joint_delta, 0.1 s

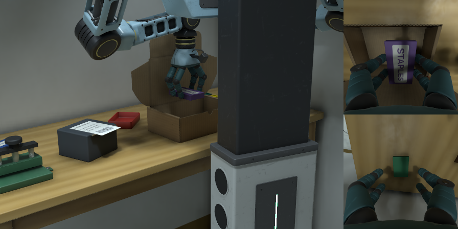R joints 14 49 -24 89 50 -86 -9, 442 -379 891, 0 0 -100, 91 41 0, 70, tips 19 -43 131, 19 43 131, -19 43 131, -19 -43 131. L joints 38 11 -72 98 40 -98 -1, 348 -27 924, 0 0 -100, -25 97 0, 51, tips 19 33 131, 19 -34 131, -19 -34 131, -19 34 131. Torso joints 842. Base. Camera -956 578 1274, 88 -38 -28, -40 -92 -2

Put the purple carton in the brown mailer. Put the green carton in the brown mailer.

R499470479445475546483501t500500500i500501500m500500500r500500500 L500500500500500500500485t500493499i500513498m500512498r500488498 B500500500
